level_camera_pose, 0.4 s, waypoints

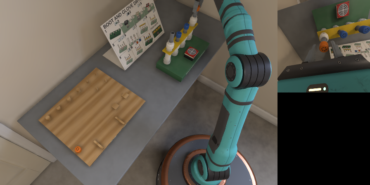R 327 713 953, 0 100 0, -61 0 -79, 47. Base. Camera 989, 0 87 50, 100 0 0
R582678488500600500439500421047 B500500500

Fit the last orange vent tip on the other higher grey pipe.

R581674488500600500439500421047
